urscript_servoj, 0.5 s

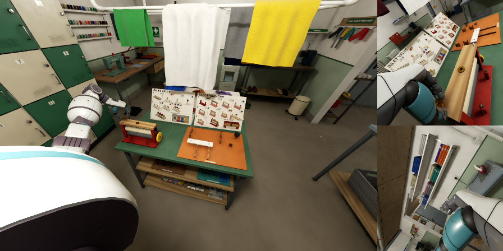R joints -28 20 50 136 53 -12 87, 397 -561 411, 91 39 15, 39 -92 4, 119, tips 21 -14 152, 30 130 154, 6 130 155. L joints 26 58 37 52 67 -90 -70, 462 929 191, 0 1 -100, -93 36 0, 20, tips 21 -38 153, 30 -78 154, 6 -78 154. Torso joints 539. Base. Head 37 39. Camera 135 53 748, 62 47 -63, 61 -79 0
servoj([-0.4944, 0.3484, 0.8687, 2.3709, 0.9180, -0.2052, 1.5189]) # right
rq_move(0) # right
set_thumb([0.021, -0.014, 0.152]) # right
set_index([0.030, 0.130, 0.154]) # right
set_middle([0.006, 0.130, 0.155]) # right
servoj([0.4613, 1.0119, 0.6478, 0.9087, 1.1736, -1.5684, -1.2145]) # left
rq_move(212) # left
set_thumb([0.021, -0.038, 0.153]) # left
set_index([0.030, -0.078, 0.154]) # left
set_middle([0.006, -0.078, 0.154]) # left
set_torso([0.539])
set_base([0.000, 0.000, 0.0000])
set_head([0.6534, 0.6787])

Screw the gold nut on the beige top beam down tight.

servoj([-0.4959, 0.3491, 0.8634, 2.3664, 0.9160, -0.2051, 1.5164]) # right
servoj([0.2955, 0.8649, 0.8005, 1.2584, 0.8408, -1.3720, -0.4789]) # left
rq_move(194) # left
set_thumb([0.021, -0.034, 0.153]) # left
set_index([0.030, -0.083, 0.154]) # left
set_middle([0.006, -0.084, 0.155]) # left
set_torso([0.541])
set_base([0.000, 0.000, 0.0003])
set_head([0.6512, 0.6789])
